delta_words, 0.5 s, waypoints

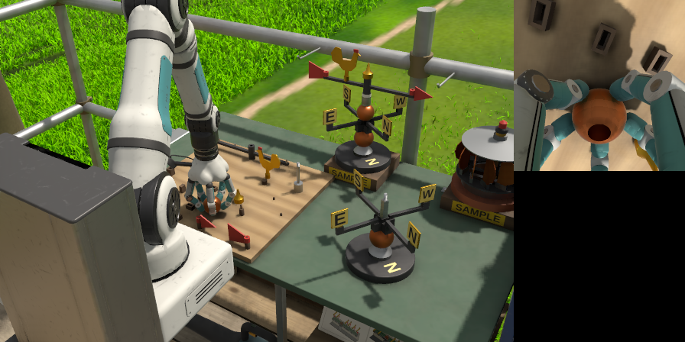R -160 860 1184, 0 100 0, 92 0 40, 42, tips 0 -29 146, 28 -9 146, 17 24 146, -17 24 146, -29 -9 146. Base. Camera 901, -3 54 84, 100 5 0

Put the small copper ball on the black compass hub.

R right 2 up 22 near 1 close 15t500511495i486505494m491488493r509487493l515504494 B500500500
